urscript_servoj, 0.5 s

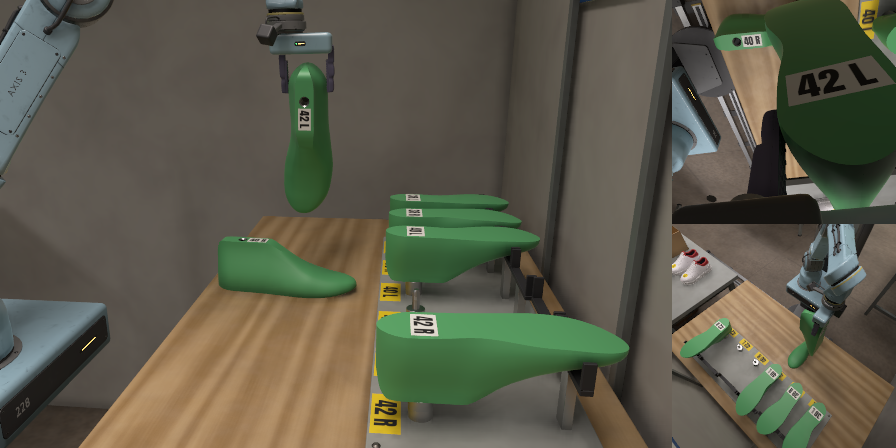R joints -43 28 -10 61 -31 110 -95, 498 333 365, 2 1 -100, 100 6 3, 66. Torso joints 477. Base. Camera 689 -705 433, -10 95 -29, 99 10 0
servoj([-0.7470, 0.4864, -0.1702, 1.0615, -0.5470, 1.9165, -1.6557])
rq_move(21)
set_torso([0.477])
set_base([0.000, 0.000, 0.0000])

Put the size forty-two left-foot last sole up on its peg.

servoj([-0.5618, 0.4613, -0.3086, 1.1152, -0.1984, 1.8169, -1.0768])
rq_move(53)
set_torso([0.478])
set_base([0.000, 0.000, 0.0001])
